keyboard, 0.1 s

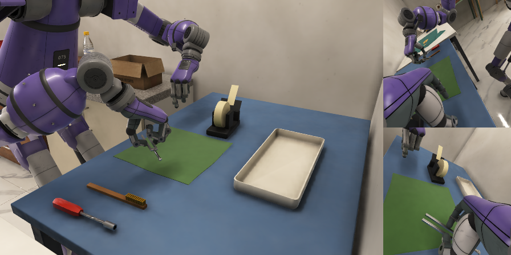R -98 334 621, 0 100 0, 92 0 39, 6, tips 18 32 107, 18 60 108, 6 44 63, -10 42 56. L -38 324 921, 0 100 0, 38 0 92, 24, tips 15 -19 124, 15 -74 125, 6 -44 74, -10 -40 66. Base. Camera 396, 0 42 91, 100 0 0

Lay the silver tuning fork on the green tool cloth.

R> d4 w9 e6 x6 L> x1
